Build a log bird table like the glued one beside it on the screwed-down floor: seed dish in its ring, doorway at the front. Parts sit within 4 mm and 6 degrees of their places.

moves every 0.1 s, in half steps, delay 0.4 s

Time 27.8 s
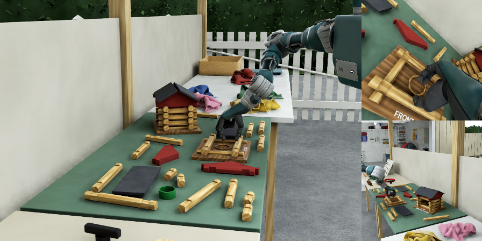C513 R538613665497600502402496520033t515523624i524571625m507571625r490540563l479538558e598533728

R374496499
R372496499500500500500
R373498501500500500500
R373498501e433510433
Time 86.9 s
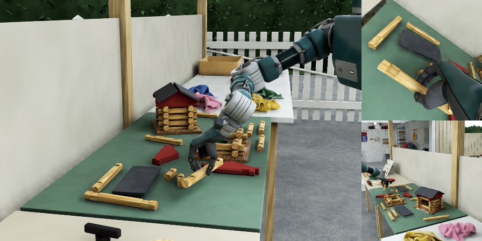C513 R516610573500600500411500546017t515531624i524563625m506562625r490542557l478542552e555555644

R516492632501488497500e534478638
R515490630500486500500e550484635
R515490630500486500500e561480630
R517492629502488499500e568470626
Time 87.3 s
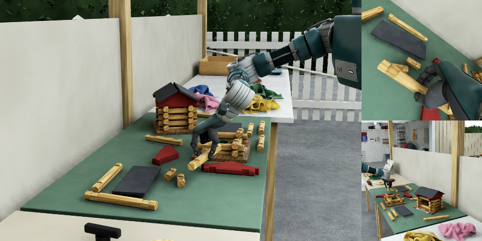C513 R518607600500600500408500539017t515531624i524563625m506562625r490543556l478542551e557552673

R515492630502488499500e575458618
R515492630500488500500e585452610
R516492632500490500500
R517494629500490500500
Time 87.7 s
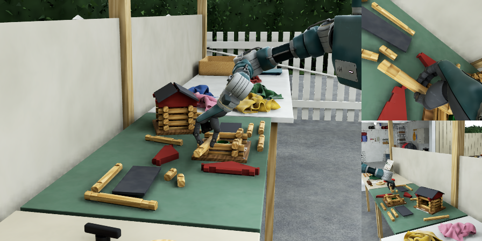C513 R521606628500600500405500530017t515531624i524563625m506562625r490543556l478542551e569548700

R514498622500492500500
R513506603500494500500
R510518570
R507522536
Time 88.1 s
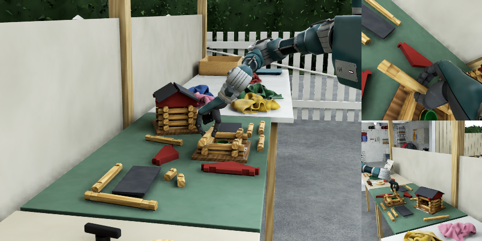C513 R524605654500600500403500523017t515531624i524563625m506562625r490543556l478542551e587538721

R504514514
hold
hold
hold
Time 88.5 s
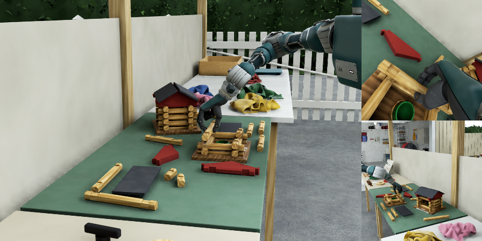C513 R525608670500600500402500520017t515531624i524563625m506562625r490543556l478542551e599533728

hold
hold
R500498496
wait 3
R502500499501498502500
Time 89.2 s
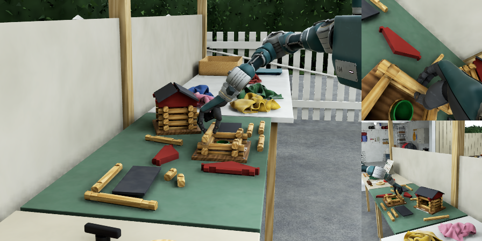C513 R525609671500600500402500520017t515531624i524563625m506562625r490543556l478542551e599533729

R501504497502498504500
R501508497502496504500
R501510497502496504500
R500510500502498504500
R502510499
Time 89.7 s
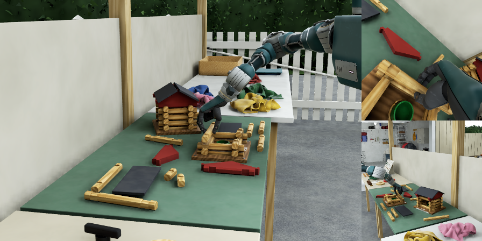C513 R525609671499600500402499519017t515531624i524563625m506562625r490543556l478542551e599534728

R502510499t500518494
R502510499
R502510499
R502510499
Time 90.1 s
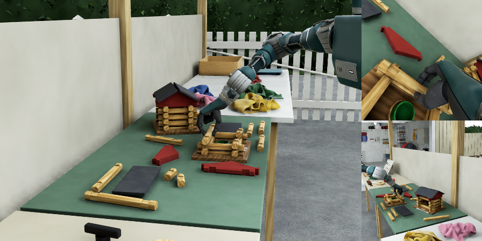C513 R524611671497600501402497518017t515531624i524563625m506562625r490543556l478542551e599534728

R504510498
hold
hold
R504502498t500515495i499493497m500491496
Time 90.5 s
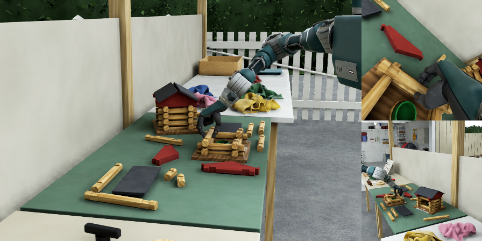C513 R524614671497600501402497518017t515531624i523563625m506563625r490543556l478542551e599535728

R504500498t500506498i500497499m500496498
R504498498t500499500i500501500m500501500
Rt500499500
Rt500499500i500502500m500502500
Rt500498500i500502500m500502500
R501498497t500496500i500504500m500505500
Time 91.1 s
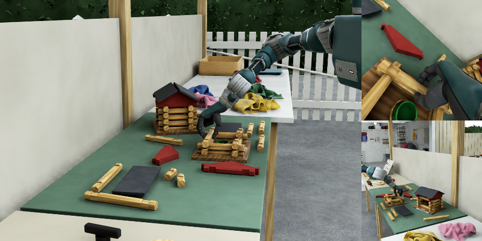C513 R524614671497600501402497518019t515529624i524564625m506564625r490543556l478542551e599535728

R501496497t500494500i500506500m500507500r500498503l500499501
R501486497t500495500r500498506l501498505
R502472499r500499504l501498507
R502450499r500500502
R503434497r500500502l500500503
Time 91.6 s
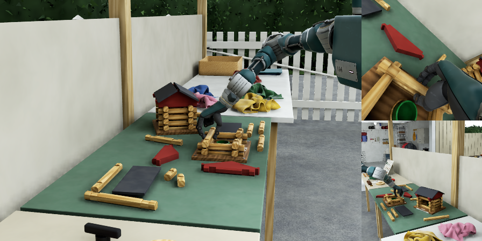C513 R524614671497600501402497518029t515525624i524569625m506569625r490542557l478542551e599535728

R503436497l500500502
R501448497r500500502
R501470497r500500502
Rr500500502l501499501
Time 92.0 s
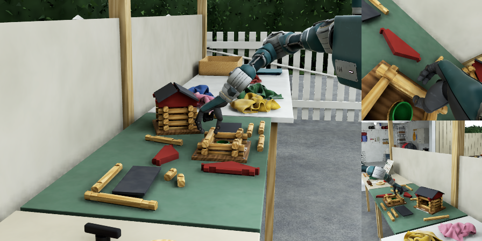C513 R525605671497600501402497518034t515523624i524572625m506572625r490541561l479540558e600533729

Rt500499500r500500502
hold
hold
B501494497
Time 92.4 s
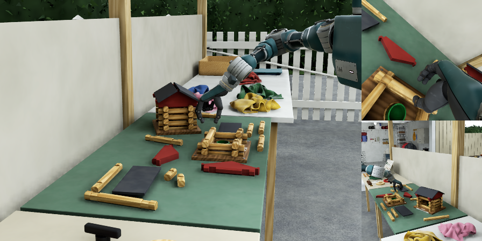C513 R525598670497600501402497517034t515522624i524572625m506572625r490541564l479539560e601531730

B504483491
R501500502498500501500 B507471484
R501502506498500501500 B508463480
B508460479
B508462480
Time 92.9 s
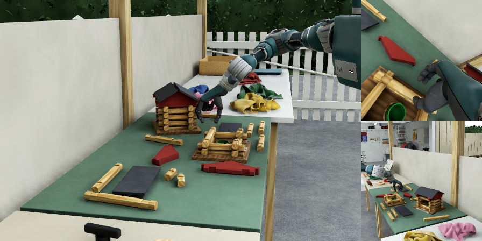C513 R525598673497600501402497518035t515522624i524572625m506572625r490541565l479539560e602531733

B507469483
R503496492 B504481489
hold
hold
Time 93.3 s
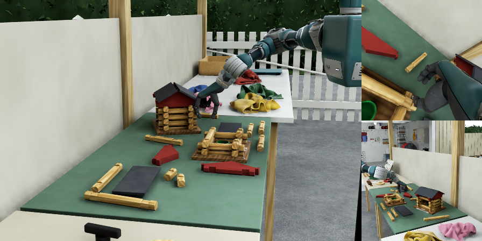C513 R523599697497600500403497524035t515522624i524572625m506572625r490541565l479539560e604530751

hold
hold
hold
hold
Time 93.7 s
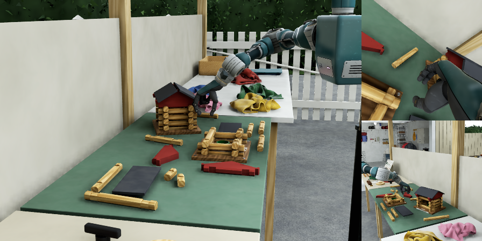C513 R523598703497600501403497526035t515522624i524572625m506572625r490541565l479539560e604531756

hold
hold
hold
E501500
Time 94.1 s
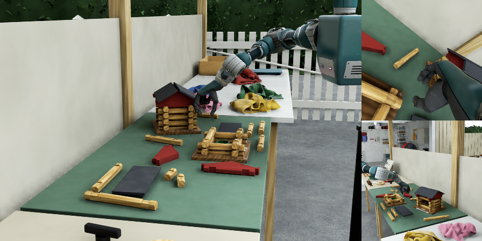C513 R523598703497600501403497526035t515522624i524572625m506572625r490541565l479539560e605530756

E504500
E506500
E506500
hold
hold
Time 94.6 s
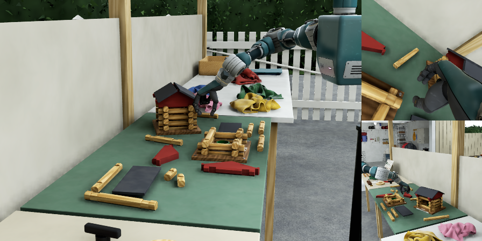C513 R523598703497600501403497526035t515522624i524572625m506572625r490541565l479539560e605530756

hold
hold
hold
hold
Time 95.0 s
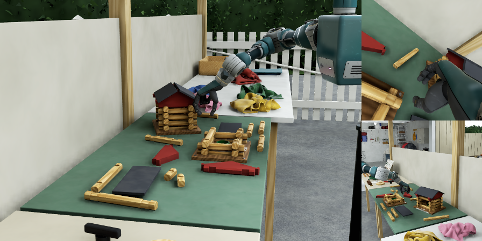C513 R523598703497600501403497526035t515522624i524572625m506572625r490541565l479539560e605530756

R502480499t500502500i500498500m500497500
R508464503t500504500i500496500m500495500
R538468519
R573486540t500501500i499500500m500499500
R602506557500498500500t501508499i500497500m500496499r500500499l500500498
R611518562499498498500t500499500i500501500m500499500r500500501l500500499
R613528562501498497500t500506499i500496499m500496499r500500499
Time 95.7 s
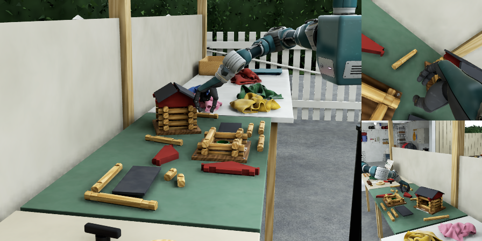C513 R525594705497600501403497526028t515525624i524568625m506568625r490541565l479539560e608528757

R611532563501496497500t500498501i500500501m500502500r500500501l500500501
R612532565i500500501e605434482
R614532564498496496500t500497501m500502501e601442475
R613534562e591450471
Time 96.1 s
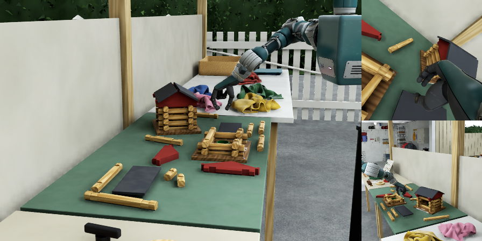C513 R546597717497600501403497525023t515528624i523567625m506566625r490541565l479539559e631516760

R611536563499498498500e582460468
R605538560501498497500e578478468
R594542552
R567542536499498498500
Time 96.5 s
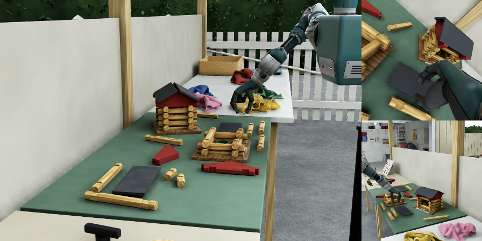C513 R569604731499600500403499522026t515527624i523567626m506567625r490541566l479539560e651504755

R538538519
R514522506
R503508501
hold
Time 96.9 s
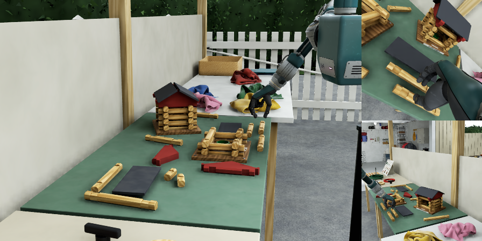C513 R587612742499600500402499521026t515527624i523567626m506567626r490541566l479539560e666502750

hold
hold
hold
R497500499
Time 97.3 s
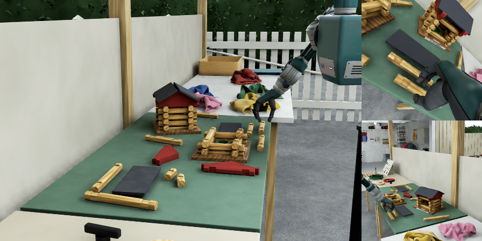C513 R589615743500600500402500521026t515527624i523567626m506567626r490541566l479539560e667505749

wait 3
R494516501
R490536503
R490546503
R496542500
